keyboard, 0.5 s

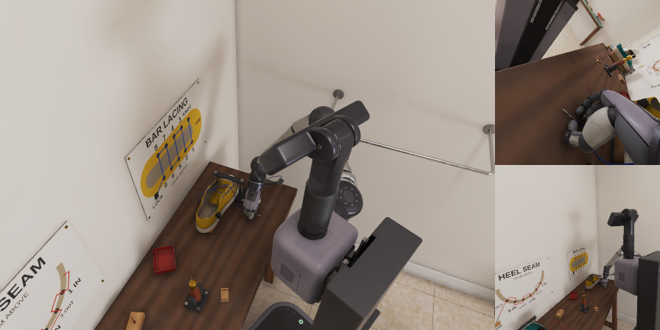R 24 1101 775, 0 100 0, -37 0 -93, 6, tips 14 26 90, 15 52 91, 6 36 62, -8 34 55. Base. Camera 1098, 0 73 69, 100 0 0

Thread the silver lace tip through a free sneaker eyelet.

> x6 thumb 0 4 1 index 1 -3 1
